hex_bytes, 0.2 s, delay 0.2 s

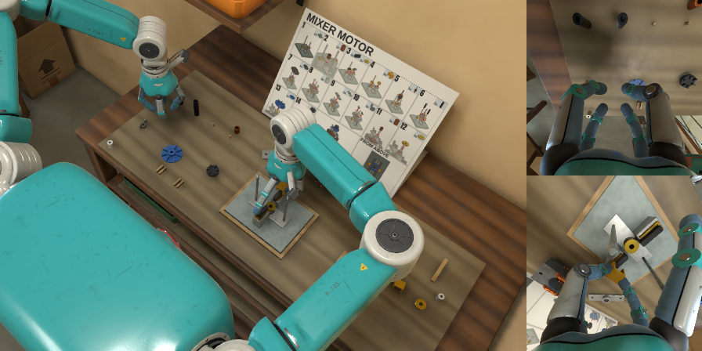R 97 933 580, 0 100 0, -77 0 64, 16, tips 0 -14 122, 94 0 110, 0 15 122, -88 0 115. L -193 914 784, 0 100 0, 100 0 9, 32, tips 0 23 123, 22 0 123, 0 -22 123, -23 0 123. Base. Camera 1034, 5 84 54, 100 -6 0

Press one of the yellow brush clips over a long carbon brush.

7FC80482780080180DFDA800800800800800800800800800800800800800800800800800800BFA800800800800800800800800800800800800800800800
